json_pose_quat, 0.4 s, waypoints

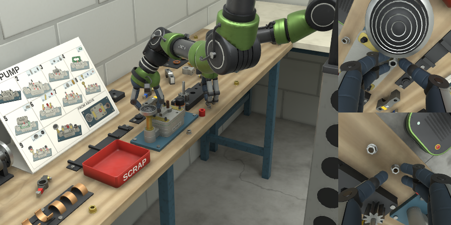R 391 -204 834, -3 3 -100, -74 67 5, 20, tips 0 -19 145, 12 18 146, -12 18 146. L 475 53 886, -4 -2 -100, 85 53 -4, 12, tips 0 15 145, 12 -15 147, -12 -14 147. Base. Camera -284 1150 1578, 47 -75 -47, -86 -51 -3
{"right": {"position": [0.391, -0.204, 0.834], "rotation": [0.009, 0.407, -0.913, -0.021], "gripper": 0.020, "thumb": [0.000, -0.019, 0.145], "index": [0.012, 0.018, 0.146], "middle": [-0.012, 0.018, 0.146]}, "left": {"position": [0.475, 0.053, 0.886], "rotation": [0.011, -0.485, -0.874, 0.020], "gripper": 0.012, "thumb": [0.000, 0.015, 0.145], "index": [0.012, -0.015, 0.147], "middle": [-0.012, -0.014, 0.147]}, "base": [0.000, 0.000, 0.000]}

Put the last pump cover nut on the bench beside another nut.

{"right": {"thumb": [0.000, -0.020, 0.145]}, "left": {"gripper": 0.000, "thumb": [0.000, 0.009, 0.145], "index": [0.012, -0.007, 0.147], "middle": [-0.012, -0.008, 0.146]}}
